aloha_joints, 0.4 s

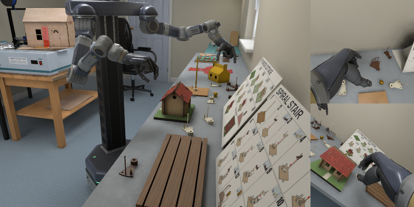R joints 33 45 -35 83 70 -69 -40, 603 -125 190, 29 36 -89, 56 69 46, 19, tips 15 30 124, 24 63 125, 6 64 126, -10 40 66, -21 39 59. L joints 86 79 -79 94 65 -62 74, 528 456 199, 36 -40 -84, -60 -79 12, 59, tips 16 4 124, 15 -97 125, 6 -44 74, -10 -40 66, -21 -39 59. Torso joints 560. Base. Camera 1427 -674 438, -77 54 -35, 57 82 0
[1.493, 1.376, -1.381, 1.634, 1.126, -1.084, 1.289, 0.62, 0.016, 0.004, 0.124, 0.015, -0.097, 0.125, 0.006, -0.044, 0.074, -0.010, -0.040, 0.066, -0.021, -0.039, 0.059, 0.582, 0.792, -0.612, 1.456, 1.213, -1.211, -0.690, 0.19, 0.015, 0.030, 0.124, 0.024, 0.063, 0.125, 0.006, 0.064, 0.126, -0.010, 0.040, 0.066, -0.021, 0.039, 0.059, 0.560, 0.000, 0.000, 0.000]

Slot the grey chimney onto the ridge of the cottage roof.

[1.385, 1.336, -1.451, 1.376, 1.029, -0.910, 1.136, 0.30, 0.015, -0.018, 0.124, 0.015, -0.076, 0.125, 0.006, -0.043, 0.074, -0.010, -0.040, 0.066, -0.021, -0.039, 0.059, 0.582, 0.792, -0.612, 1.455, 1.214, -1.211, -0.691, 0.20, 0.015, 0.030, 0.124, 0.024, 0.063, 0.126, 0.006, 0.065, 0.126, -0.010, 0.040, 0.066, -0.021, 0.039, 0.059, 0.560, 0.000, 0.000, 0.000]
